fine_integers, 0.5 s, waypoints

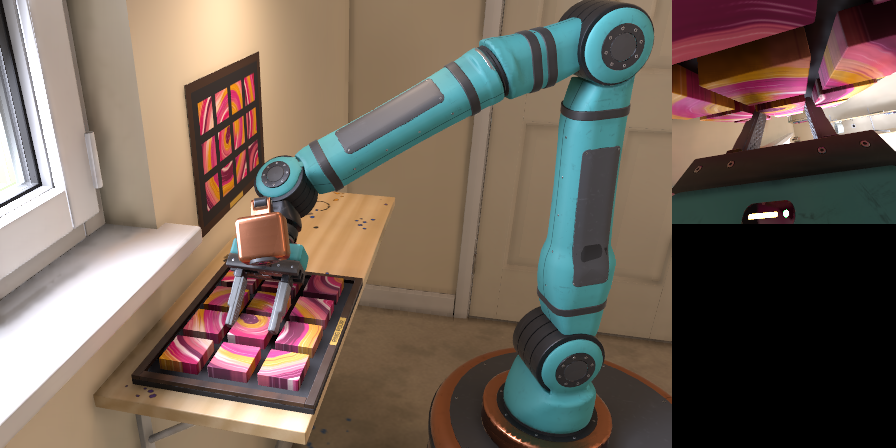R 622 263 875, 17 76 -63, -97 22 0, 54. Camera 495 991 1372, 1 -91 -42, -100 -1 0
62243,26292,87452,-14677,18449,6990,5388

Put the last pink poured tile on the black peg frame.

62236,26278,87037,-14682,18447,6988,4388
